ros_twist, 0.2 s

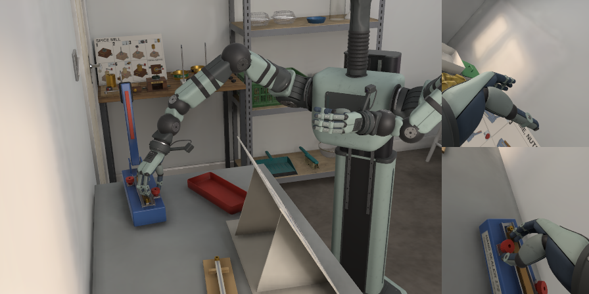R 600 -419 81, 1 0 -100, 99 -12 1, 34, tips 11 15 104, 20 62 105, 6 62 105, -9 34 55. L 485 49 356, 37 -91 17, -91 -39 -10, 81, tips 13 10 103, 18 -89 104, 3 -89 105, -11 -90 102. Base. Camera 1607 508 755, -77 -52 -37, -54 84 -4

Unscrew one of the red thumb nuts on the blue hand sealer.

right_twist: {linear: {x: -0.007, y: 0.000, z: 0.011}, angular: {x: 0.02, y: 0.01, z: -1.82}}
right_gripper: {position: 0.036}
right_thumb: {thumb_x: 0.008, thumb_y: -0.002, thumb_z: 0.001}
right_index: {index_x: -0.001, index_y: -0.007, index_z: -0.003}
right_middle: {middle_x: -0.006, middle_y: -0.003, middle_z: -0.002}
right_ring: {ring_x: 0.000, ring_y: 0.000, ring_z: 0.000}
left_twist: {linear: {x: 0.000, y: 0.002, z: 0.000}, angular: {x: 0.00, y: 0.00, z: 0.00}}
left_gripper: {position: 0.081}
left_thumb: {thumb_x: 0.000, thumb_y: 0.000, thumb_z: 0.000}
left_index: {index_x: 0.000, index_y: 0.000, index_z: 0.000}
left_middle: {middle_x: 0.000, middle_y: 0.000, middle_z: 0.000}
left_ring: {ring_x: 0.000, ring_y: 0.000, ring_z: 0.000}
cmd_vel: {linear: {x: 0.000, y: 0.000}, angular: {z: 0.00}}
